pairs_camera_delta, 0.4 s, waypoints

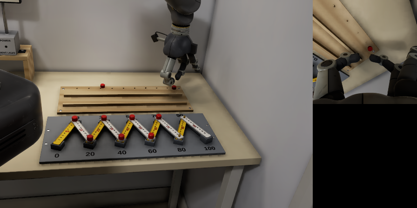R 64 -83 1103, -7 84 53, 54 -42 73, 24, tips 0 -25 158, 30 123 158, 0 22 160, -30 122 160. Camera 520, 10 -86 -50

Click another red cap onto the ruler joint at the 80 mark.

position x=+4 y=+7 z=+29 rotation rx=+0.8 ry=-0.4 rz=-0.1 grip=+1 thumb thumb_x=+0 thumb_y=+0 thumb_z=+0 index index_x=+0 index_y=+1 index_z=-2 middle middle_x=+0 middle_y=+0 middle_z=+0 ring ring_x=+0 ring_y=+4 ring_z=-4
